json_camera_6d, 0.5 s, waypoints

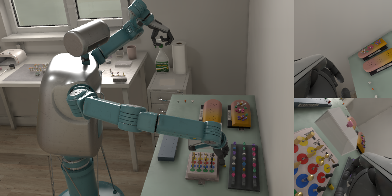R 303 243 1339, 34 87 36, 30 -47 83, 12, tips 17 28 106, 17 65 108, 6 44 74. L 79 -253 1685, 9 89 45, -99 12 -4, 7, tips 18 -31 106, 18 -63 108, 7 -43 74. Base. Camera 879, -9 -89 -45
{"right": {"position": [0.303, 0.243, 1.339], "rotation": [-0.893, 0.174, 0.416, 0.298, -0.466, 0.833], "gripper": 0.012, "thumb": [0.017, 0.028, 0.106], "index": [0.017, 0.065, 0.108], "middle": [0.006, 0.044, 0.074]}, "left": {"position": [0.079, -0.253, 1.685], "rotation": [0.087, 0.443, -0.892, -0.992, 0.122, -0.036], "gripper": 0.007, "thumb": [0.018, -0.031, 0.106], "index": [0.018, -0.063, 0.108], "middle": [0.007, -0.043, 0.074]}, "base": [0.000, 0.000, 0.000]}

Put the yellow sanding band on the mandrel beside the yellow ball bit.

{"right": {"position": [0.305, 0.252, 1.345], "rotation": [-0.894, 0.179, 0.410, 0.295, -0.454, 0.841], "gripper": 0.008, "thumb": [0.017, 0.030, 0.106], "index": [0.018, 0.063, 0.107], "middle": [0.006, 0.043, 0.073]}, "left": {"position": [0.078, -0.253, 1.685], "rotation": [0.087, 0.443, -0.892, -0.992, 0.122, -0.036], "gripper": 0.007, "thumb": [0.017, -0.030, 0.106], "index": [0.018, -0.063, 0.108], "middle": [0.007, -0.043, 0.073]}, "base": [0.000, 0.000, 0.000]}
